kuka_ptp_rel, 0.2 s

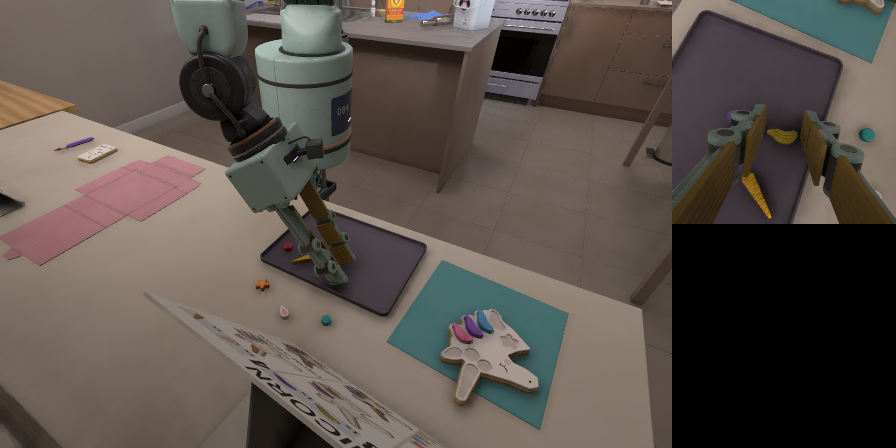R joints 67 51 120 -96 -30 18, 445 -558 37, 48 12 -87, 24 -97 0, 41. Torso joints 224. Camera 677 -951 486, -40 67 -62, 86 51 0

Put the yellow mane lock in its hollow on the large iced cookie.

PTP_REL {A1 0.03, A2 0.07, A3 -0.06, A4 -0.05, A5 -0.06, A6 0.03}
GRIP(30.1)
